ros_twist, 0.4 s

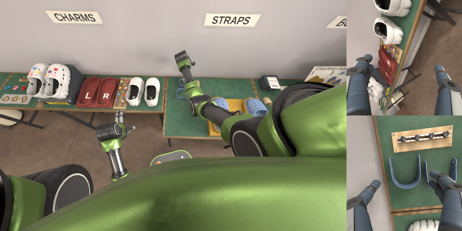R 728 -280 880, -7 -18 -98, -96 29 1, 104, tips 0 -61 145, 12 61 147, -12 60 147. L 414 222 935, 75 0 -66, -66 0 -75, 126, tips 0 75 145, 12 -74 147, -12 -74 147. Base. Camera 91 -14 1620, 39 -10 -92, -25 -97 0

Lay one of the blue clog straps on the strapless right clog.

right_twist: {linear: {x: 0.001, y: 0.000, z: -0.008}, angular: {x: 0.00, y: 0.00, z: 0.00}}
right_gripper: {position: 0.105}
right_thumb: {thumb_x: 0.000, thumb_y: 0.000, thumb_z: 0.000}
right_index: {index_x: 0.000, index_y: 0.000, index_z: 0.000}
right_middle: {middle_x: 0.000, middle_y: 0.000, middle_z: 0.000}
left_twist: {linear: {x: 0.000, y: 0.000, z: 0.000}, angular: {x: 0.00, y: 0.00, z: 0.00}}
left_gripper: {position: 0.126}
left_thumb: {thumb_x: 0.000, thumb_y: 0.000, thumb_z: 0.000}
left_index: {index_x: 0.000, index_y: 0.000, index_z: 0.000}
left_middle: {middle_x: 0.000, middle_y: 0.000, middle_z: 0.000}
cmd_vel: {linear: {x: 0.000, y: 0.000}, angular: {z: 0.000}}
